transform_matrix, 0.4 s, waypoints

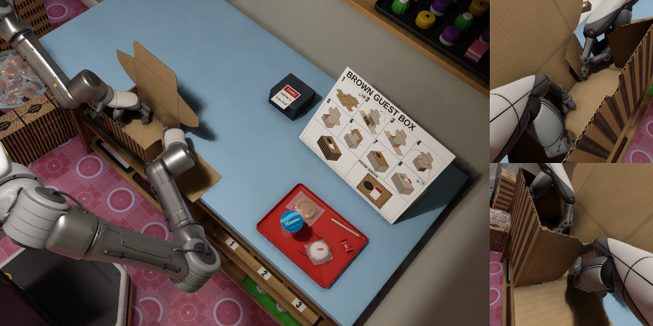R 561 -84 804, 8 18 -98, 64 75 19, 0, tips 27 86 101, 31 117 132, 6 43 71, -11 41 64. L 542 77 818, -1 -5 -100, -89 46 -2, 55, tips 13 -15 134, 25 -86 135, 7 -86 135, -11 -86 131. Base. Camera 14 -765 2213, 42 29 -86, 67 -73 8
right matrix: -0.764 0.639 0.084 0.561 0.643 0.746 0.175 -0.084 0.049 0.188 -0.981 0.804; gripper: 0.000; thumb: 0.027 0.086 0.101; index: 0.031 0.117 0.132; middle: 0.006 0.043 0.071; ring: -0.011 0.041 0.064
left matrix: -0.459 -0.888 -0.009 0.542 -0.887 0.459 -0.055 0.077 0.053 -0.017 -0.998 0.818; gripper: 0.055; thumb: 0.013 -0.015 0.134; index: 0.025 -0.086 0.135; middle: 0.007 -0.086 0.135; ring: -0.011 -0.086 0.131
base: 0.000 0.000 0.000

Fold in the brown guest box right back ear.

right matrix: -0.760 0.647 0.062 0.559 0.646 0.743 0.176 -0.086 0.067 0.174 -0.983 0.805; thumb: 0.027 0.086 0.103; index: 0.031 0.118 0.131; middle: 0.006 0.043 0.069
left matrix: -0.460 -0.888 -0.008 0.542 -0.886 0.459 -0.058 0.077 0.055 -0.020 -0.998 0.811; gripper: 0.052; thumb: 0.013 -0.017 0.134; middle: 0.007 -0.086 0.136
